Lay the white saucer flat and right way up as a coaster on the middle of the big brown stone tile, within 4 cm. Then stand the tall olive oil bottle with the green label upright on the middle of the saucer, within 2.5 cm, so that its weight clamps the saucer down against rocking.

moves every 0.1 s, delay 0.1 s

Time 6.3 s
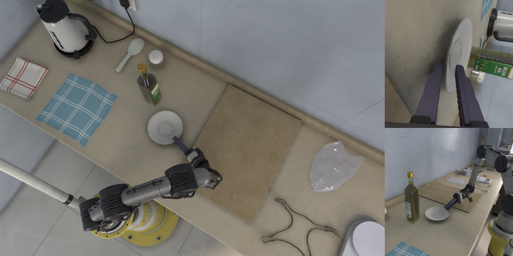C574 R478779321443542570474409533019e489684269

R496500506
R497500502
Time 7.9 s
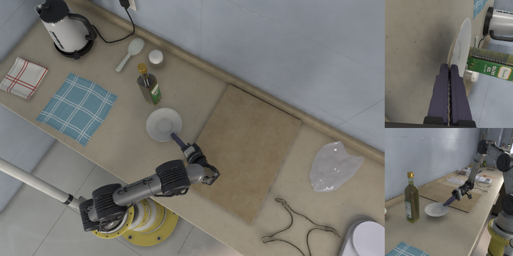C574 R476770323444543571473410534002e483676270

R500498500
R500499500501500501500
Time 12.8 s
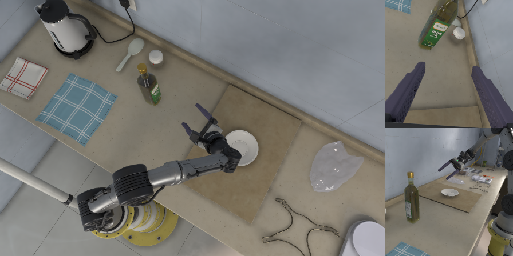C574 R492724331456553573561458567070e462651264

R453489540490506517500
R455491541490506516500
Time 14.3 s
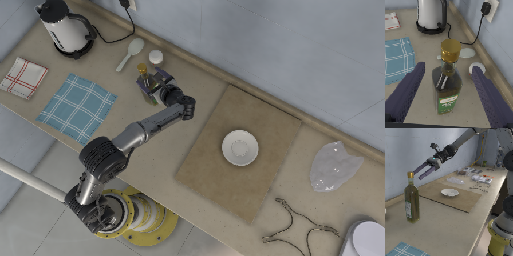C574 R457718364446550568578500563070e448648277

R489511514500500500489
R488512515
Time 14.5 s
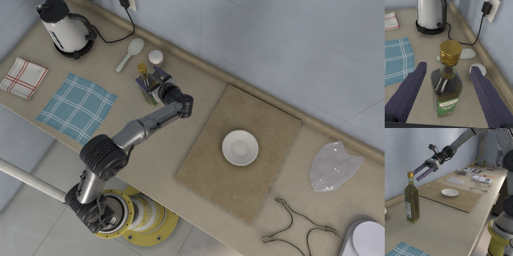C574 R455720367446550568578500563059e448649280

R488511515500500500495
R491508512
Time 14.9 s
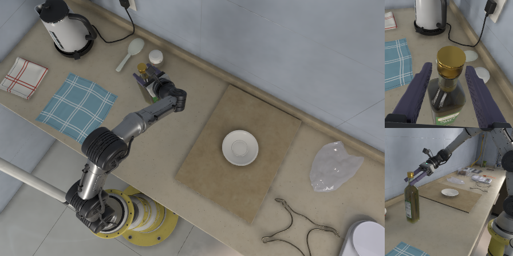C574 R450725373445550567578500563050e447651284

hold
hold
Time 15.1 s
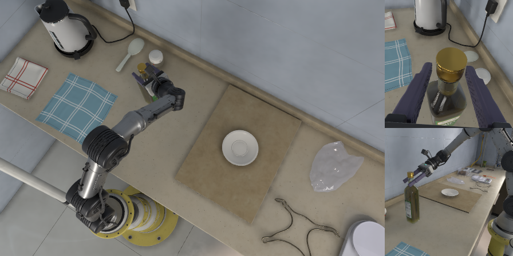C574 R450725373445550568578500563050e447651284

R500499500500500500460
R500499500500500500460
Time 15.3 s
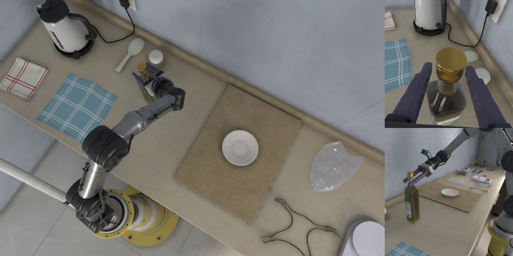C574 R450725373445550568578500563050e447651284

R500500500500500499460
R500500500500500500467
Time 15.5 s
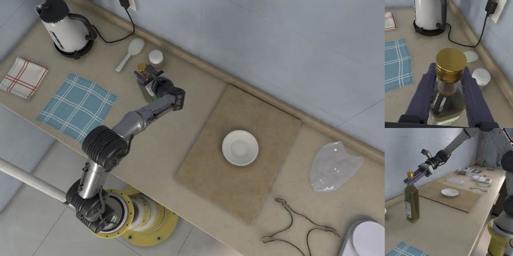C574 R450725373446550567578500563026e447651284

hold
hold
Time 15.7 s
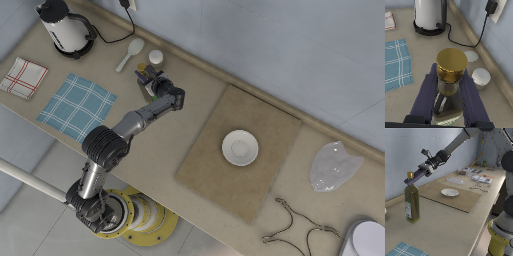C574 R450725373445550567578500563026e447651284

hold
R500496500
R500490500
R500481500
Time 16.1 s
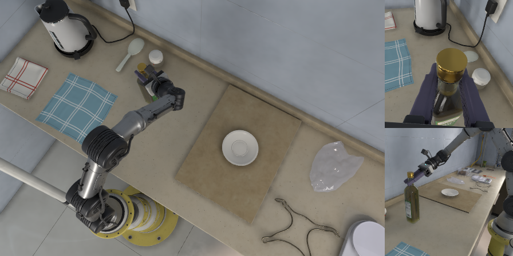C574 R450725373445550567578501563026e447651284

R500475501
R501477500
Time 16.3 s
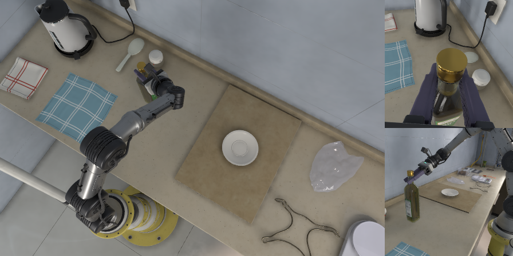C574 R450720373445550567578501563026e446649282

R501483499
hold
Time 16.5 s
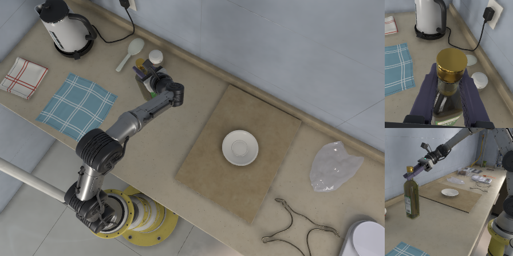C574 R450716373445550567578501563026e445648281

R500496500
hold
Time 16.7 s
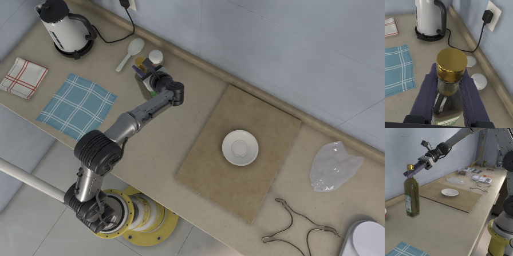C574 R450715373445550567578500563026e445648281

hold
R506498497500502499500
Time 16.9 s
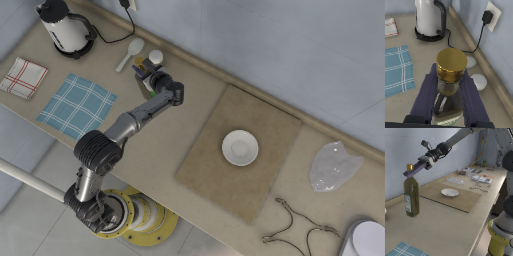C574 R450715373445550567578500563026e445648281

R513497493500505499500
R522496488500508500500
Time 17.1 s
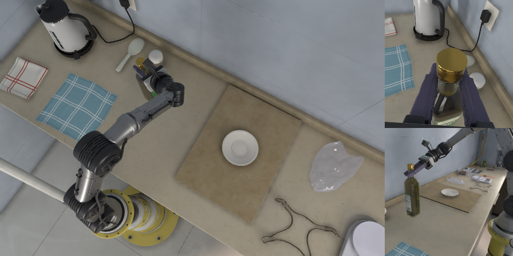C574 R452715372449550569580499560026e444647279

R530495484500511501500
R540494479500514500500
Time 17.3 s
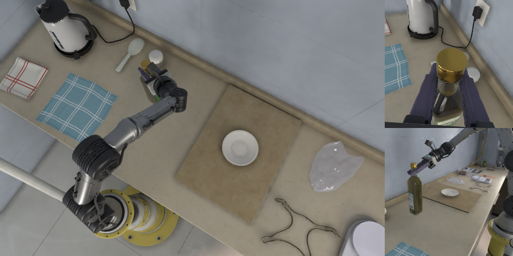C574 R457714369452550572583500555026e445647278

R546494476500516500500
R549495474500517500500
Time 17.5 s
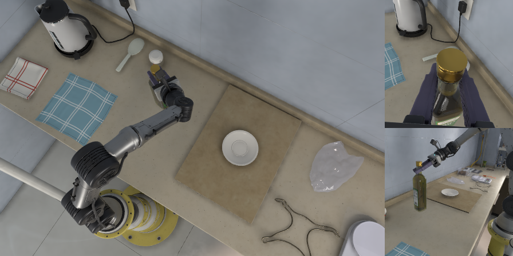C574 R469713363464550579591500542026e445645271

R550496473500518500500
R551496472500518500500
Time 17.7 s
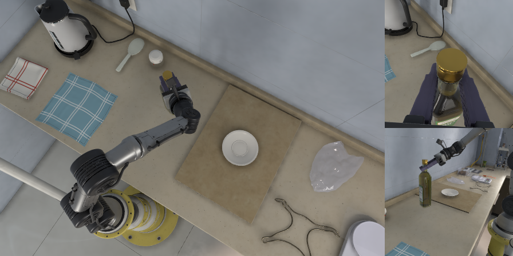C574 R480712357475550583596500529026e445644267

R551496472500518500500
R551497472500518500500
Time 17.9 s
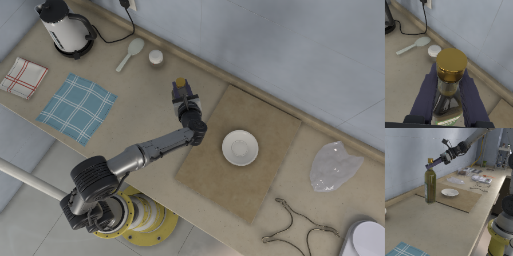C574 R492712350486550586599500516026e446644264

R551498472500518500500
R551498472500518500500
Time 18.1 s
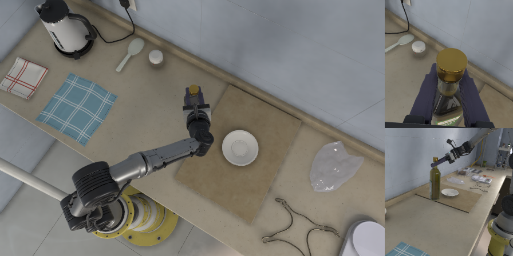C574 R503712344498550587600500502026e447644262

R551499471500518500500
R551500471500518500500
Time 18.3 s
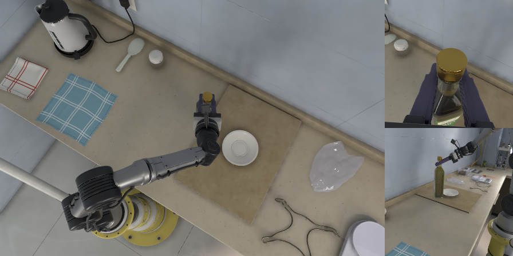C574 R512712339507550586600500492026e448644261

R550501471500518500500
R550502471500518499500
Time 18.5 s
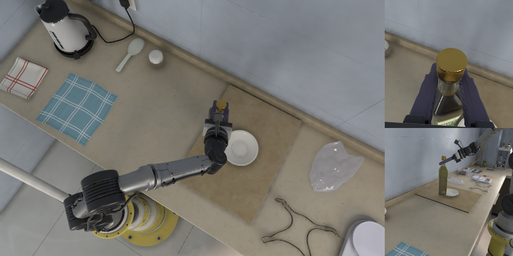C574 R523712332519550585598500478026e450645259

R548503471500518500500
R541503475500515500500
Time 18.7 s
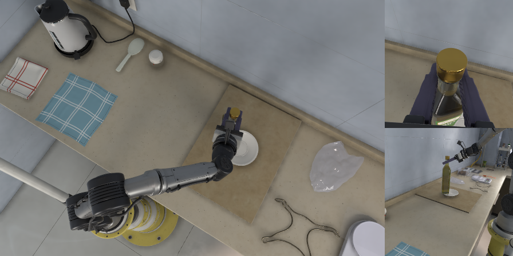C574 R537713324534550580592500461026e454646257

R533503480500512500500
R523503486500509500500
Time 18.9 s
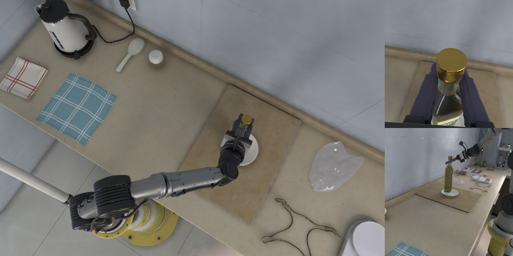C574 R543714320539550577589500455026e456647257

R514501491500506500500
R507500495
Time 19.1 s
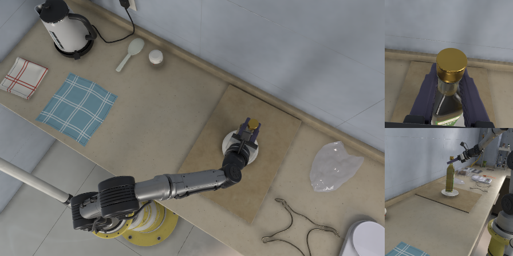C574 R547715318544550575586500449026e458647257

hold
hold
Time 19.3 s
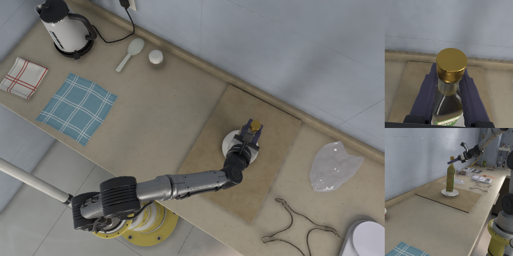C574 R549715317545550574585500448026e458648257

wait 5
R500502500
R500507500
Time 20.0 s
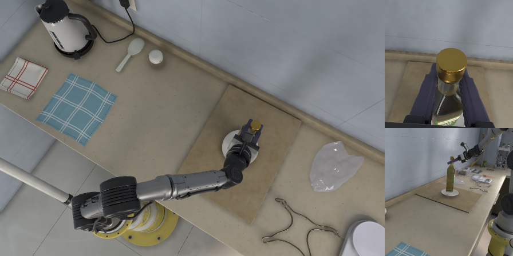C574 R549715317545550574585500448026e458648257

R499511500e507500502
R499511500
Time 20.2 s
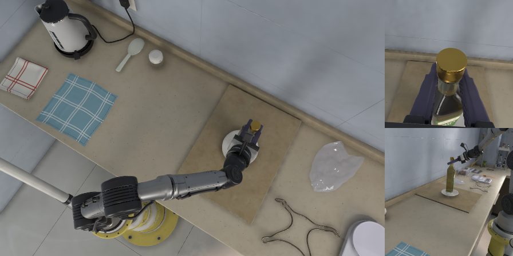C574 R549718317545549574585500448026e460648257

R499508499499500501500
R499503499
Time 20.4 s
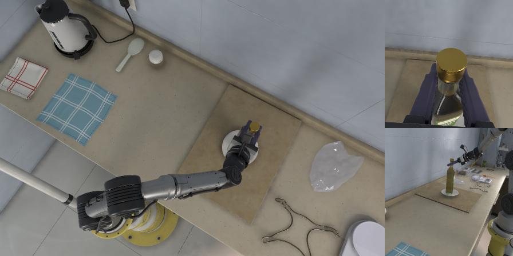C574 R549721317545550574585500448026e461649257

R500500500
hold
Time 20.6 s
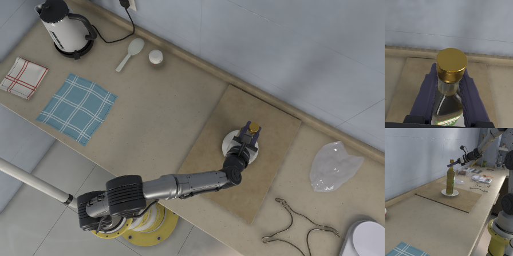C574 R548721317545551574585500448026e461649257

hold
hold
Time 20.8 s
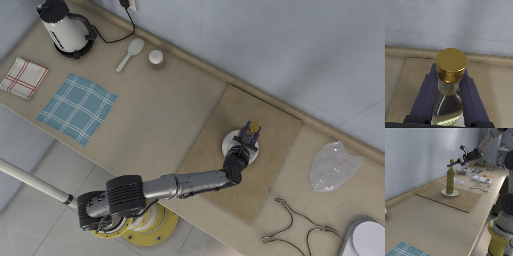C574 R548721317545551574585500448026e461649257

R500501500501500499540
R500501500501500499540
R500501499500500500540
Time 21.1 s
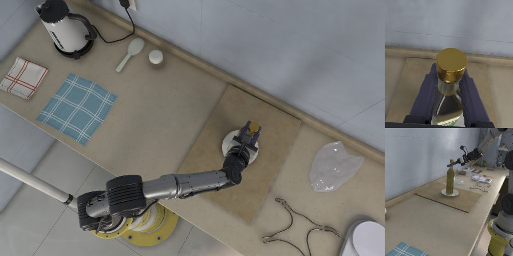C574 R549721317545550574585500448036e461649257

hold
R500502500
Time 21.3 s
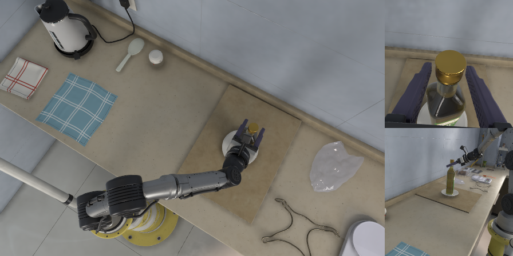C574 R549721317545550574586500448058e461649257

hold
R498499497
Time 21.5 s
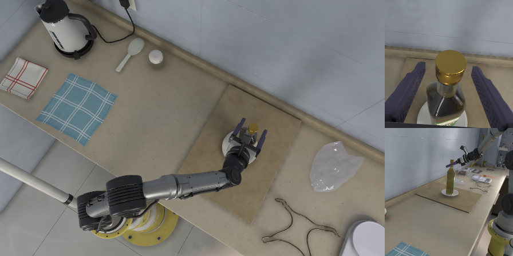C574 R549721317545550574586500448069e461649257

R495495492
R491489485500500500504
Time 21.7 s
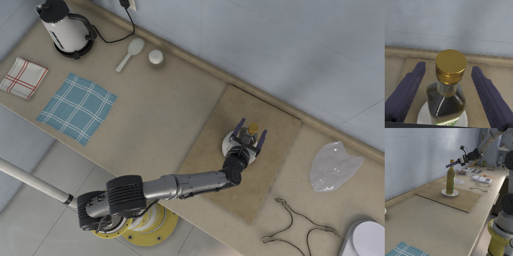C574 R548721316545550574586500448069e460648256

R486483477
R482478471500500500503
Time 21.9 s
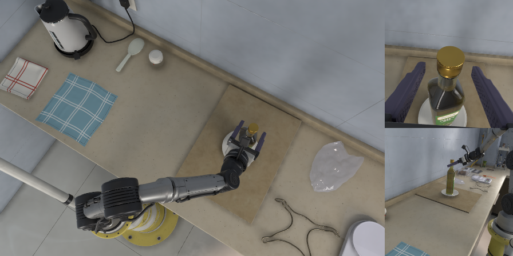C574 R545718312545550574586500448073e456646254

R481476469
R481476469500500501503
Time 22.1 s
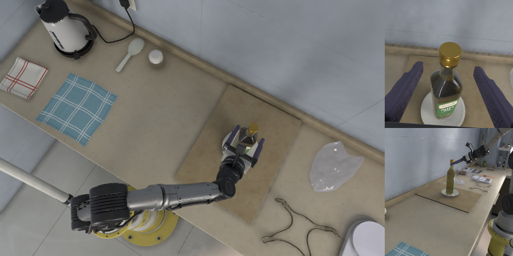C574 R541712305545550574585500448076e449643251

R482476470
R485480475
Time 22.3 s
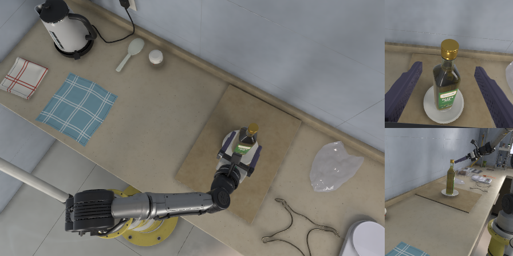C574 R538708300545550574585500448079e446641249

R490486483
R494492491
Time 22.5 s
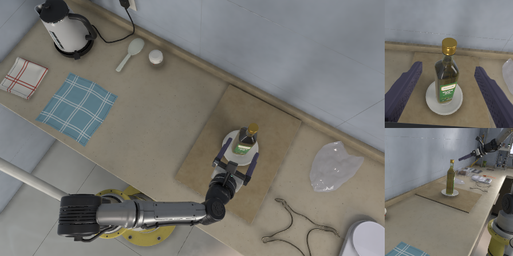C574 R534703294545550574585500448079e441640248

R498497497
hold
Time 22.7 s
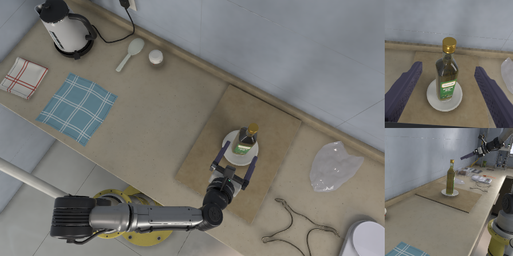C574 R533702292545550574585500448079e439639247

R500500500
hold
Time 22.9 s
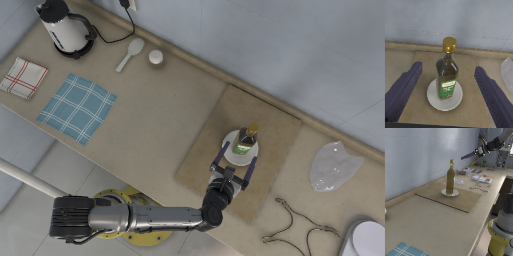C574 R533701292545550574585500448079e439639247

hold
hold
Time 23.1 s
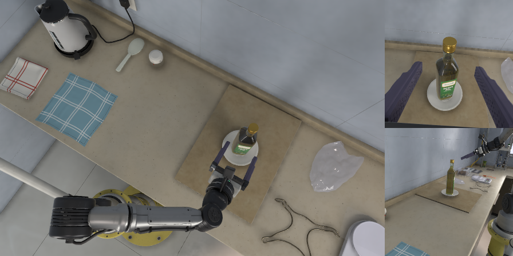C574 R533701292545550574585500448079e439639247

hold
hold
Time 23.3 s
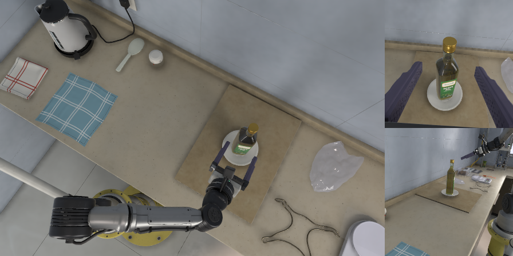C574 R533701292545550574585500448079e439639247

hold
hold
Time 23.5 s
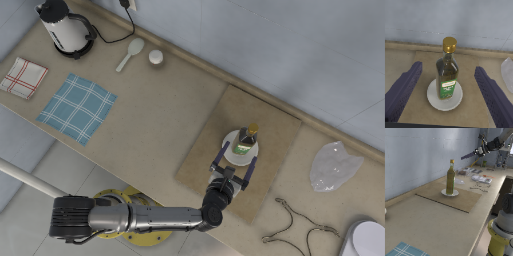C574 R533701292545550574585500448079e439639247

done
